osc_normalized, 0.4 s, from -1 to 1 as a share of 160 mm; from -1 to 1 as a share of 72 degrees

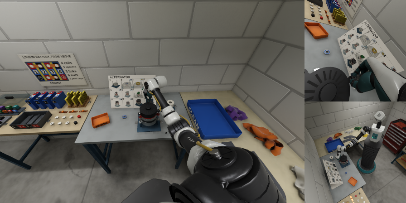R 592 -416 183, -1 -1 -100, 99 10 -1, 1, tips 15 35 124, 16 58 125, 6 44 68, -10 41 59, -22 40 53. Base. Head -37 41. Camera 59 -56 733, 60 -45 -66, -60 -80 0

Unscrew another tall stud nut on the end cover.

[0.009, 0.002, 0.005, 0.003, 0.004, 0.257, 1.00, -0.008, -0.073, 0.024, -0.012, 0.060, 0.023, 0.001, 0.002, 0.000, 0.001, -0.001, 0.001, -0.004, 0.004, 0.001, 0.000, 0.000, 0.000, 0.000, 0.000]
